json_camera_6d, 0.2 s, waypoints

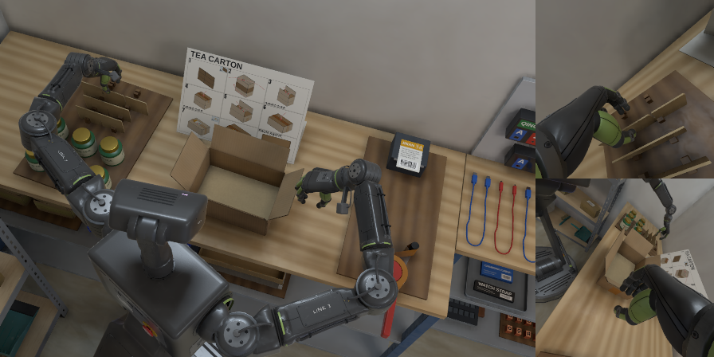R 122 64 1542, -7 52 85, -92 -36 14, 30, tips 15 24 124, 21 69 125, 4 69 125, -12 70 121, -28 72 109. L -525 -315 1868, -8 52 85, -34 79 -51, 37, tips 15 -21 124, 24 -73 125, 6 -73 125, -10 -40 66, -22 -39 60. Base. Camera 1582, 7 -52 -85
{"right": {"position": [0.122, 0.064, 1.542], "rotation": [-0.380, 0.774, -0.507, -0.922, -0.360, 0.141], "gripper": 0.030, "thumb": [0.015, 0.024, 0.124], "index": [0.021, 0.069, 0.125], "middle": [0.004, 0.069, 0.125], "ring": [-0.012, 0.070, 0.121], "little": [-0.028, 0.072, 0.109]}, "left": {"position": [-0.525, -0.315, 1.868], "rotation": [0.938, 0.327, -0.116, -0.339, 0.788, -0.514], "gripper": 0.037, "thumb": [0.015, -0.021, 0.124], "index": [0.024, -0.073, 0.125], "middle": [0.006, -0.073, 0.125], "ring": [-0.010, -0.040, 0.066], "little": [-0.022, -0.039, 0.060]}, "base": [0.000, 0.000, 0.000]}

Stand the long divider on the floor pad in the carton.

{"right": {"position": [0.122, 0.064, 1.542], "rotation": [-0.381, 0.775, -0.504, -0.922, -0.361, 0.141], "gripper": 0.030, "thumb": [0.015, 0.024, 0.125], "index": [0.021, 0.069, 0.126], "middle": [0.004, 0.069, 0.125], "ring": [-0.012, 0.070, 0.121], "little": [-0.028, 0.072, 0.109]}, "left": {"position": [-0.527, -0.293, 1.904], "rotation": [0.938, 0.329, -0.110, -0.338, 0.794, -0.505], "gripper": 0.025, "thumb": [0.015, -0.027, 0.124], "index": [0.024, -0.066, 0.125], "middle": [0.006, -0.065, 0.125], "ring": [-0.010, -0.040, 0.065], "little": [-0.021, -0.039, 0.059]}, "base": [0.000, 0.000, 0.000]}
